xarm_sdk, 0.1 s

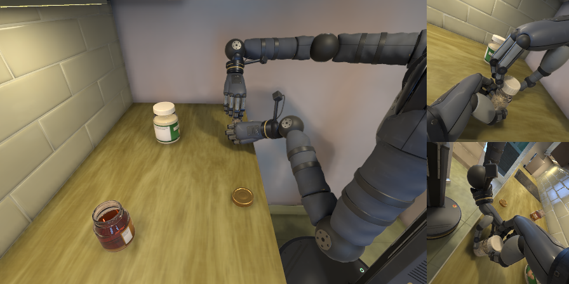R 529 121 111, 0 0 -100, -71 70 0, 34, tips 15 21 124, 21 70 125, 4 69 125, -13 63 122, -27 65 109. L 528 121 45, 74 -43 -52, -50 -87 0, 37, tips 16 -20 124, 21 -71 125, 4 -72 125, -12 -69 121, -28 -67 109. Camera 113 664 450, 58 -58 -57, -70 -71 1
right.set_servo_cartesian([528.9, 120.8, 110.6, 179.8, 0.1, -134.7])
right.set_gripper_position(298)
right.move_thumb(15.2, 20.7, 124.3)
right.move_index(20.9, 69.6, 125.3)
right.move_middle(3.9, 69.2, 125.4)
right.move_ring(-12.6, 63.2, 121.8)
right.move_little(-27.2, 65.4, 109.3)
left.set_servo_cartesian([528.4, 120.8, 45.1, -179.9, -58.7, -30.1])
left.set_gripper_position(326)
left.move_thumb(15.9, -20.2, 124.1)
left.move_index(20.9, -71.4, 125.3)
left.move_middle(3.6, -72.5, 125.4)
left.move_ring(-12.0, -68.6, 121.2)
left.move_little(-27.9, -67.2, 109.4)

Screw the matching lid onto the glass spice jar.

right.set_servo_cartesian([528.9, 120.4, 109.2, 179.9, 0.1, -134.8])
right.set_gripper_position(162)
right.move_thumb(16.1, 33.7, 122.3)
right.move_index(20.9, 62.6, 124.3)
right.move_middle(3.9, 66.2, 124.3)
right.move_little(-27.1, 65.4, 109.3)
left.set_servo_cartesian([528.3, 121.3, 43.7, -180.2, -58.7, -29.9])
left.set_gripper_position(197)
left.move_thumb(15.3, -30.1, 122.2)
left.move_index(20.4, -66.4, 124.0)
left.move_middle(3.6, -68.4, 124.4)
left.move_ring(-11.8, -68.0, 121.2)
left.move_little(-27.8, -67.9, 109.4)
